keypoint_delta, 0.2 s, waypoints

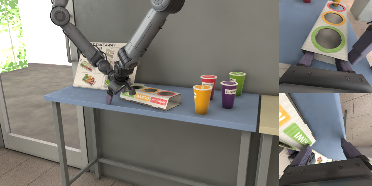R -128 376 1212, -27 77 58, -62 32 -72, 92. L -54 390 1294, 67 58 -46, -57 0 -82, 62. Base. Camera 411, -1 29 96, 100 3 0

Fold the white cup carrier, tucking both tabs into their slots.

R510502512508497503500502500 L493510489490509501496509508 B500500500
